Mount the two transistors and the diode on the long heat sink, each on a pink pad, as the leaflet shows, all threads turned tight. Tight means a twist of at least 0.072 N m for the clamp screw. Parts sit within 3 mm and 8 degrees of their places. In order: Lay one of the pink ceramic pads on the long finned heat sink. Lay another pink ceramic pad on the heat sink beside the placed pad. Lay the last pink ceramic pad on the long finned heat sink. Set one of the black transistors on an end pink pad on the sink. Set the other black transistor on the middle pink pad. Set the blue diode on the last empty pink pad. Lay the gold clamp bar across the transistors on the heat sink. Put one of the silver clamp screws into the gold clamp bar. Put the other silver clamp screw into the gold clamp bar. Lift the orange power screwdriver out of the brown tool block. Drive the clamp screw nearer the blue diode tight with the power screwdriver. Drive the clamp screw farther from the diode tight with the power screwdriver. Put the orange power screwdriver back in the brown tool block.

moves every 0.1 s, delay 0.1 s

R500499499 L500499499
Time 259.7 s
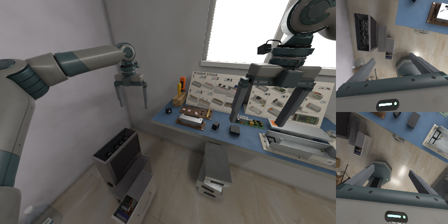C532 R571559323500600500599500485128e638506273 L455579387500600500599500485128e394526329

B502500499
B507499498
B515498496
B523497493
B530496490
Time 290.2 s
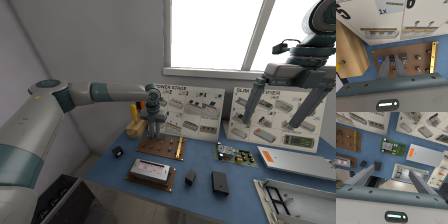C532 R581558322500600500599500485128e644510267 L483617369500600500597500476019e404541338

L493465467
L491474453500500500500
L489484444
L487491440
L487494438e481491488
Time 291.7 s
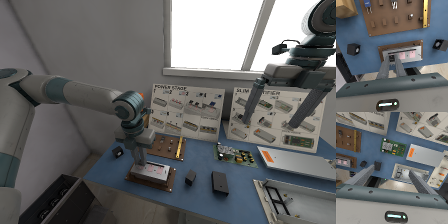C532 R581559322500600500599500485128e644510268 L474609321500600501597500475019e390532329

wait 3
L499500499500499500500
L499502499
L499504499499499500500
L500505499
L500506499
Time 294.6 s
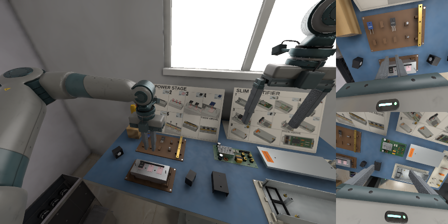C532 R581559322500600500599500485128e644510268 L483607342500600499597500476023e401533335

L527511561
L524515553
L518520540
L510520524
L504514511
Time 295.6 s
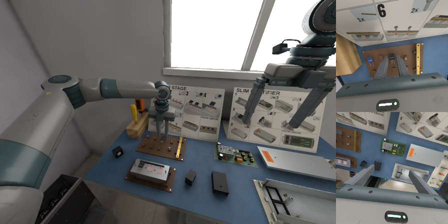C532 R581558322500600500599500485128e644510268 L494615366500600500597500476030e413539341

L499510498500501499500
L499513498
L499512499
L500508499
hold
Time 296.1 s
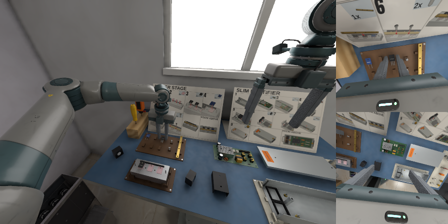C532 R581558322500600500599500485128e644510268 L494619366500600500597500475030e413542342

hold
L499499499
L499499499500500500484
hold
hold
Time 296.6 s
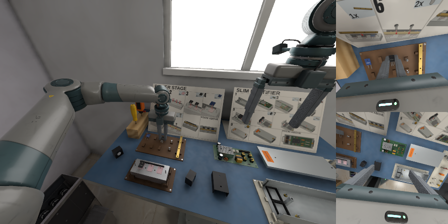C532 R581558322500600500599500485128e644510268 L494620366500600500597500475019e413542342

hold
L499494499500500500492
L499484498e501488498
L498472492e499482496
L496464481
L492465467
L489474454
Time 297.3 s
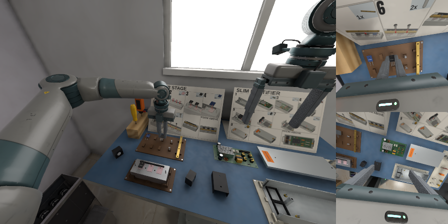C532 R581559322500600500599500485128e644510267 L493611363501600500597500475019e410536340

L486483446
L486491440e482489490
L485494439e484489490
L486496438
L485497439
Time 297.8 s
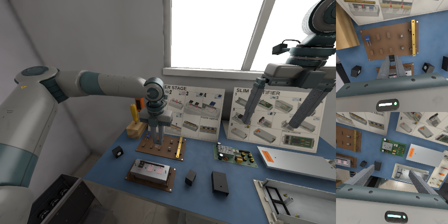C532 R581558322500600500599500485128e644510268 L488605341500600501597500475019e403530335

L486500441
L488505450
L491512462
L495513477
L497510488
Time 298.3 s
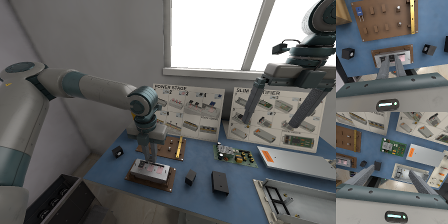C532 R581558322500600500599500485128e644510268 L483607320500600501597500475019e400529334

hold
hold
hold
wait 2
L500500499
L500502499
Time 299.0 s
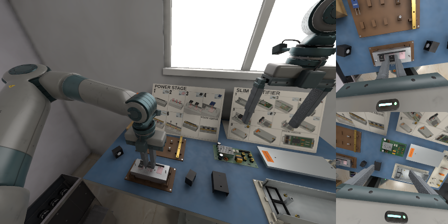C532 R581558322500600500599500485128e644510268 L483609318500600500597500475019e400530334

L500504499
L499506499
L499506499
L499507499
L499506499
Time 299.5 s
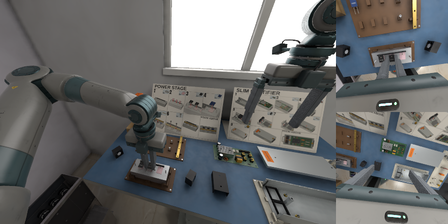C532 R581558322500600500599500485128e644510268 L483611318500600500597500475019e401532335

L499505499
hold
hold
L500500499500499501510
L500500499500499501504
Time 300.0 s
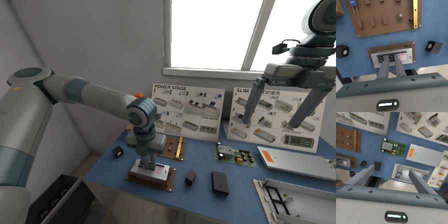C532 R581558322500600500599500485128e644510268 L483613318500600500597500475020e401532335

hold
L499494499
L499488499e497491497
L498480503e495487494
L497475508
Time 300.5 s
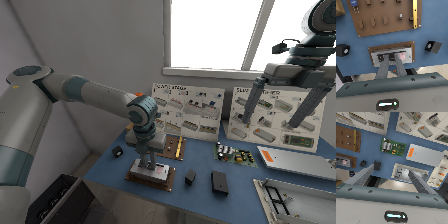C532 R581558322500600500599500485128e644510268 L483611318500600500597500476023e401531335

L494479524
L490488542
L486499558500499500500
L483505566
L482507568e488516499
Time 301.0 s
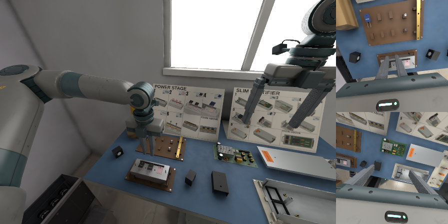C532 R581559322500600500599500485128e644510268 L479606336500600499597500477023e395532332

L482508568501499500507e494515501
L483510567501498500500e499513503
L484513564e502514505
L487518553501498500500
L490522538
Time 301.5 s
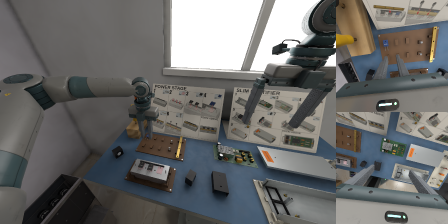C532 R581558322500600500599500485128e644510268 L473610361500600499598500478030e393537332

L494518520
L498510509502500501500
L500503502
hold
hold
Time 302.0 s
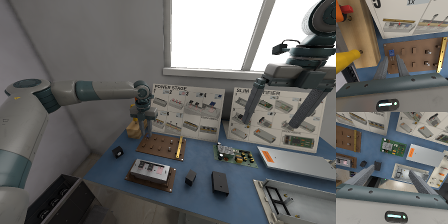C532 R581559322500600500599500485128e644510268 L471615368499600500598501479030e394541334

hold
L492500508500502499470
L485500516500503499500
L484500516500503499500
L490501509
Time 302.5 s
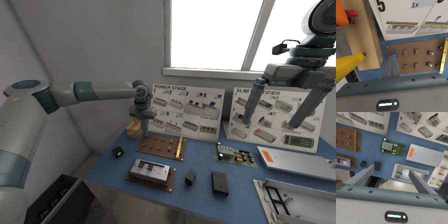C532 R581559322500600500599500485128e644510268 L468616372500600500597500477000e392542333

L496508503
L498516502
L501517501
L504512500
L506505499
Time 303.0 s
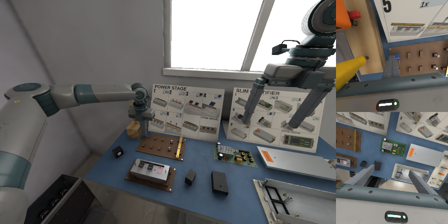C532 R581559322500600500599500485128e644510268 L467619373500600502597501477000e392544334

L507500497
L505490498
L503481498
L510481495e508489502
L519488492500501500530
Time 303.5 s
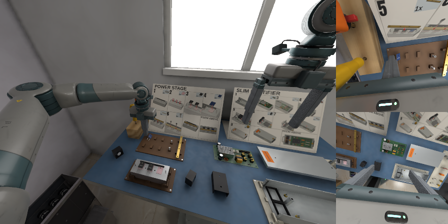C532 R581559322500600500599500485128e644510268 L470616373500600500597500476000e394542334

L519496492
L512498496500500500500
hold
hold
hold
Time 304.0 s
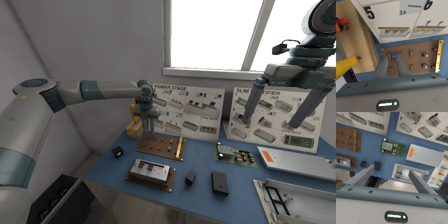C532 R581559322500600500599500485128e644510268 L475615371500600500597500476030e397541336

hold
hold
L503503496500502500500
L506508494500504500500
L507512494500504500500
L504514496
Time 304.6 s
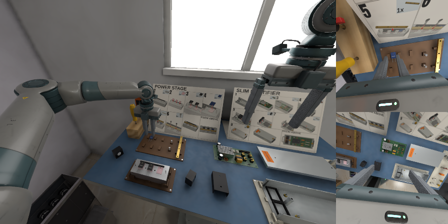C532 R581559322500600500599500485128e644510268 L476617370500600500596500473030e398542336

L501510498
hold
L499501499
hold
L500499499500500500484
L500499499
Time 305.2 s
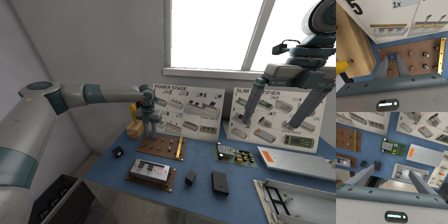C532 R581559322500600500599500485128e644510268 L477620370500600500596500473030e398544337

hold
hold
L500493498
L500482497
L502470490
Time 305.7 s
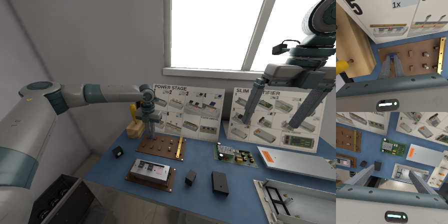C532 R581559322500600500599500485128e644510268 L477618369500600500596500472014e399543336

L506463476e500478495
L511466461e501477495
L515475447e503479496
L518485439500499500500e505485498
L519492435e509487500
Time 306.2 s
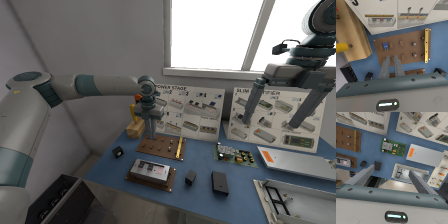C532 R581559322500600500599500485128e644510268 L481606354500600501596500473014e399534335

L520495434e513488502
L520496433499499500500e518487504
L519497434e522487505
L518500435499498500500e525487506
L516505444
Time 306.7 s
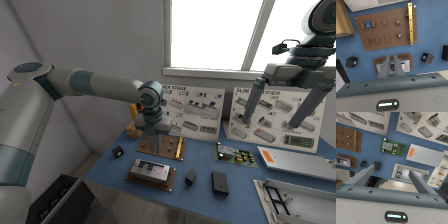C532 R581559322500600500599500485128e644510268 L489605328500600501597500474014e406528336

L513512457
L508514473
L504510486
hold
hold
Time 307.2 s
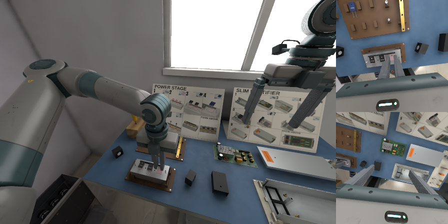C532 R581559322500600500599500485128e644510268 L493609316500600501597500475014e412527338

hold
L499500499
L499499499
L498493499
L498487500
L497481503
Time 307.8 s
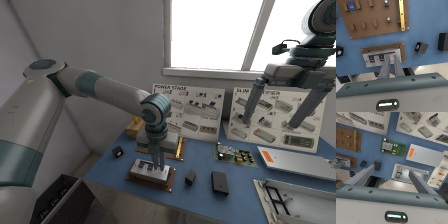C532 R581559322500600500599500485128e644510268 L493608316500600500597500475014e412527338

L496481509
L492488524
L487497540
L483504553500501500500
L481508559500501500500e476518497
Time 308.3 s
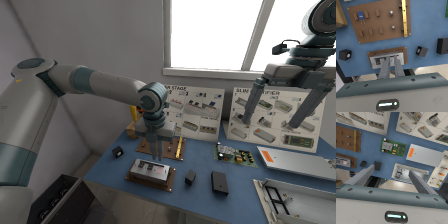C532 R581559322500600500599500485128e644510268 L490603325500600500597500475014e407526336

L480508561
L480508561
L480508561501501500500
L481509561501501500516
L482511559
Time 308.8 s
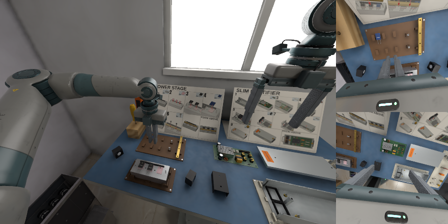C532 R581559322500600500599500485128e644510268 L482607353501600499596499474014e398535335

L483514554501501500500e501514504
L486518541501501500500
L491520527
L495515514
hold
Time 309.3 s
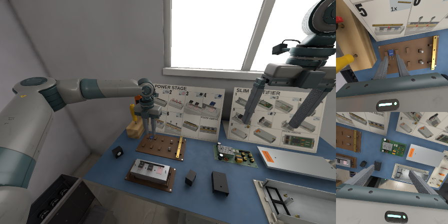C532 R581558322500600500599500485128e644510268 L477614369501600499596499473030e398541336

hold
hold
hold
L500505499501501501500
L501510499
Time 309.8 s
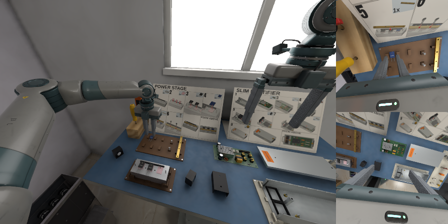C532 R581558322500600500599500485128e644510268 L477615370500600500596500473030e398541336

L501514499
L500512500
L500508499
hold
hold
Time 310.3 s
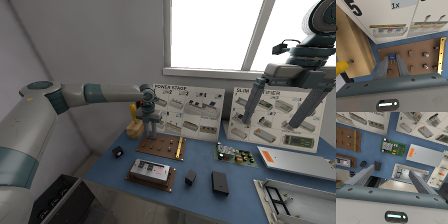C532 R581558322500600500599500485128e644510268 L477620370500600500596500472030e399543337

hold
L499499499500500500484
hold
hold
hold
L500493499
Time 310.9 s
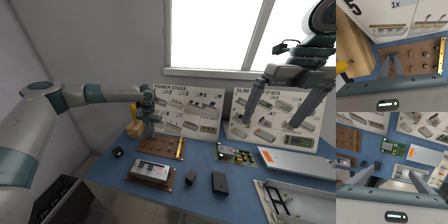C532 R581558322500600500599500485128e644510268 L477620370500600500596500472014e399543337

L500482498
L503470490
L507463476e500478495
L511466460e501477495
L515475447500499500500e503479496
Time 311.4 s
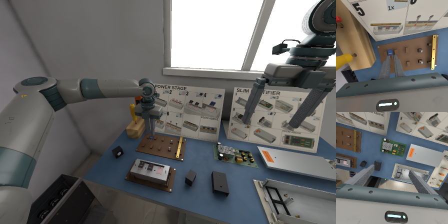C532 R581558322500600500599500485128e644510267 L478611365500600500596500472014e399539336

L518486439e505484498
L519492435
L519495434500499500500
L519496433
L519497433499498500500
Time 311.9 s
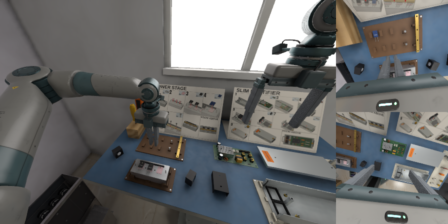C532 R581558322500600500599500485128e644510268 L486605338499600502596501473014e402530335

L519499435
L516505444499498500500e525490507
L512512457e522498508
L507514473e516501506
L503510486
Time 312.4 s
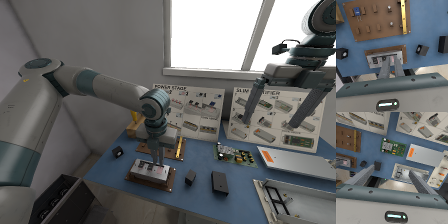C532 R581559322500600500599500485128e644510268 L492608317499600502597501475014e412527338

L501504494
L500501497499500499500
hold
hold
L497493507500500500486
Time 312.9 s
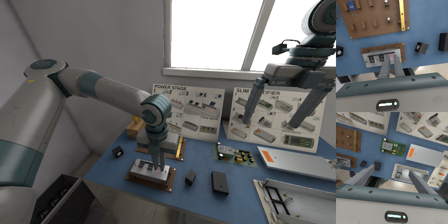C532 R581559322500600500599500485128e644510268 L493609316500600500597500475014e413527338

L495488518
L491489535
L488495549
L485501560
L484504565500500500500
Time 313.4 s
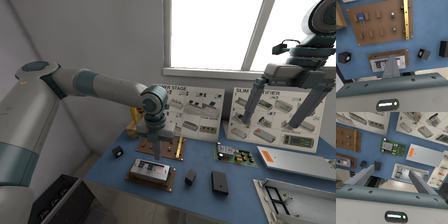C532 R581559322500600500599500485128e644510268 L490607331500600500597500475000e406530336

L483505567e485516499
L483506567e490514500
L483506567e493513501
L484507566e499513503
L485509565e503514505
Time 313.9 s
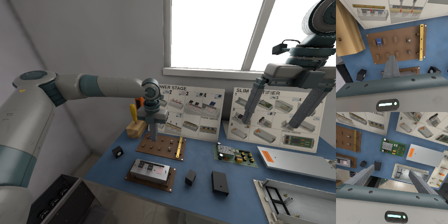C532 R581558322500600500599500485128e644510268 L483609358500600499597500475000e401536336

L486512561501500500500e506515506
L488518547e507517507
L492521532e507514506
L496517516e504511504
hold
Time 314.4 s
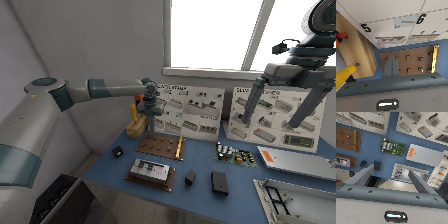C532 R581559322500600500599500485128e644510267 L479616377500600499597500476000e403542338

hold
hold
L500505499
L500511499
L500515499
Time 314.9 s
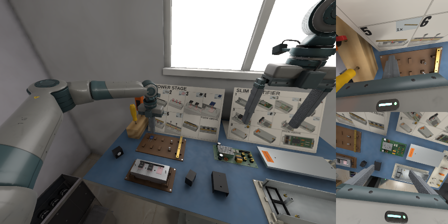C532 R581559322500600500599500485128e644510268 L479618377500600500597500475000e403543339

L500514499501500499500
L499509495
L498504491
L497501488
L497499487
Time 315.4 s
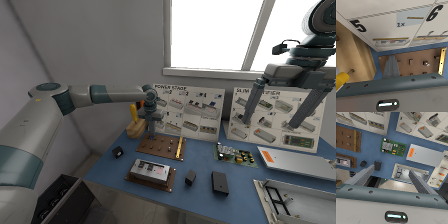C532 R581559322500600500599500485128e644510268 L479622375501600500597499475000e402545338

L497499487
L497499487
L497499487
L497497488
L498485492
